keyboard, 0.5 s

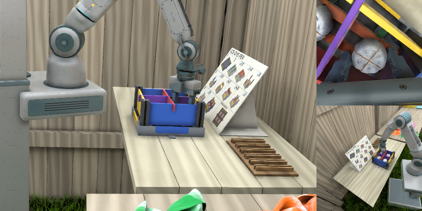R 127 467 1576, 0 100 1, 76 1 -65, 59. Base. Camera 544, 2 28 96, 100 -8 0

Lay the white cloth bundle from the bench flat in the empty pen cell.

> a3 r80 w18 e1
